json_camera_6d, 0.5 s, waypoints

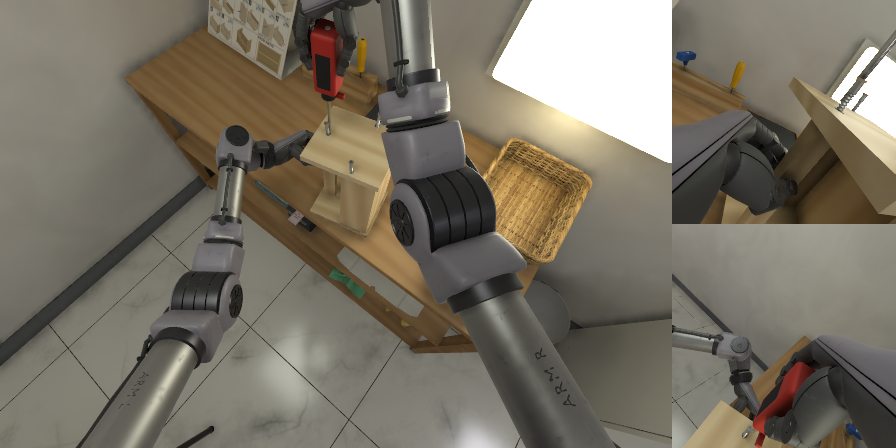R -17 -262 478, -5 49 87, -92 -37 15, 35, tips 15 21 124, 23 71 125, 5 71 125, -13 71 122, -35 82 110. L -19 -158 727, 87 43 25, -32 87 -38, 8, tips 15 -36 124, 22 -60 125, 5 -60 125, -12 -60 121, -30 -56 110. Base. Head 0 66. Camera 1553, 0 -41 -91
{"right": {"position": [-0.017, -0.262, 0.478], "rotation": [-0.394, 0.793, -0.465, -0.918, -0.367, 0.150], "gripper": 0.035, "thumb": [0.015, 0.021, 0.124], "index": [0.023, 0.071, 0.125], "middle": [0.005, 0.071, 0.125], "ring": [-0.013, 0.071, 0.122], "little": [-0.035, 0.082, 0.110]}, "left": {"position": [-0.019, -0.158, 0.727], "rotation": [0.383, -0.249, -0.890, -0.324, 0.866, -0.381], "gripper": 0.008, "thumb": [0.015, -0.036, 0.124], "index": [0.022, -0.060, 0.125], "middle": [0.005, -0.060, 0.125], "ring": [-0.012, -0.060, 0.121], "little": [-0.030, -0.056, 0.110]}, "base": [0.000, 0.000, 0.000], "head": [0.000, 1.150]}

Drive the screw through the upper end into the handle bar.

{"right": {"position": [-0.020, -0.256, 0.491], "rotation": [-0.395, 0.792, -0.465, -0.918, -0.358, 0.170], "gripper": 0.021, "thumb": [0.020, 0.067, 0.103], "index": [0.021, 0.044, 0.116], "middle": [0.005, 0.055, 0.119], "ring": [-0.013, 0.064, 0.120], "little": [-0.036, 0.082, 0.110]}, "left": {"position": [-0.018, -0.158, 0.727], "rotation": [0.383, -0.251, -0.889, -0.324, 0.865, -0.384], "gripper": 0.000, "thumb": [0.022, -0.078, 0.098], "index": [0.020, -0.036, 0.113], "middle": [0.005, -0.043, 0.117], "ring": [-0.012, -0.054, 0.119], "little": [-0.030, -0.057, 0.110]}, "base": [0.000, 0.000, 0.000], "head": [-0.001, 1.150]}
